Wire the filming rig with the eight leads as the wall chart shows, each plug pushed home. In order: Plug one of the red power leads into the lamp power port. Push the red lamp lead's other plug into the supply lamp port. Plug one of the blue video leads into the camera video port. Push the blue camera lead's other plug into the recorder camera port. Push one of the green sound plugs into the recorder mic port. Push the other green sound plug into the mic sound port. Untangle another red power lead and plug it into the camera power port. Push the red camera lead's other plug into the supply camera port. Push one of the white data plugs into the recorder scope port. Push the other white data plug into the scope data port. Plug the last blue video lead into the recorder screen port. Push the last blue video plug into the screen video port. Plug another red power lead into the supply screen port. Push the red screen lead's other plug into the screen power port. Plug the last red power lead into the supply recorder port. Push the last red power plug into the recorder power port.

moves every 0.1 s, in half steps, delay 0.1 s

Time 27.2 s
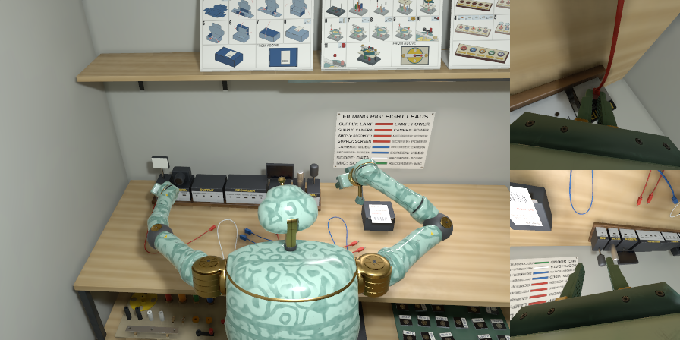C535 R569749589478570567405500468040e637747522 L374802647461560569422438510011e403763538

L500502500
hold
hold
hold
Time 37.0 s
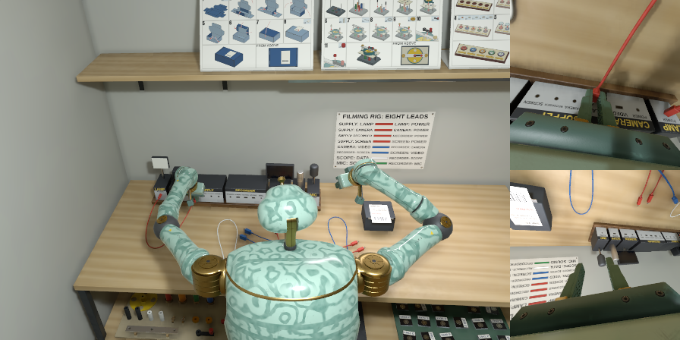C535 R569749589478571567405500468040e637747522 L415803639499590543401493512011e408757543

hold
hold
hold
hold
L500498504
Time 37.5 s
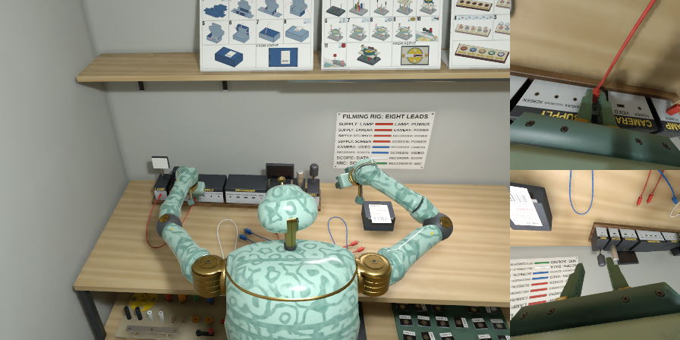C535 R569749589478571567405500468040e637747522 L416802640499590543401493512011e410757544

L500498509
L502500512
L500500513
hold
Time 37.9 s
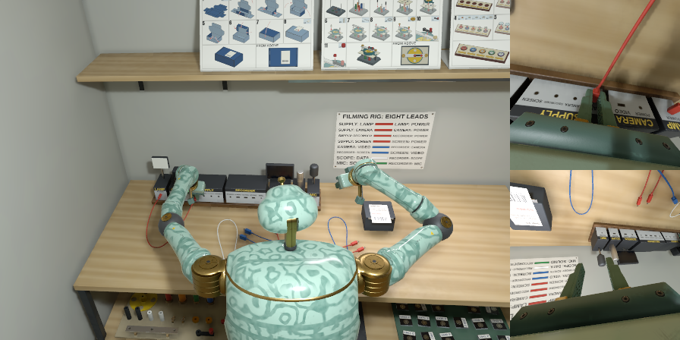C535 R569749589478571567405500468040e637747522 L416802641499590543401493512011e412757545

hold
L500500509
L501500511
hold
hold
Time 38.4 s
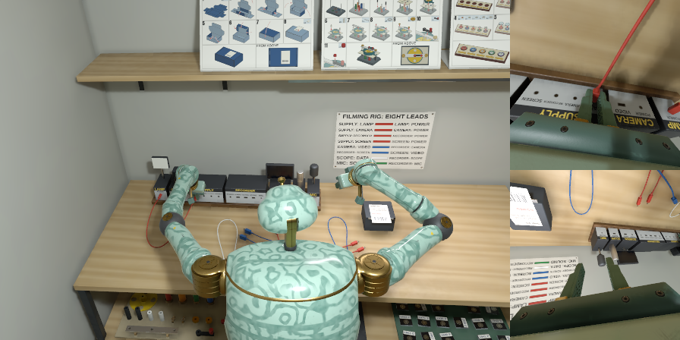C535 R569749589478571567405500468040e637747522 L416802641499591542401493512011e413757546

hold
hold
L501500506
L500500509
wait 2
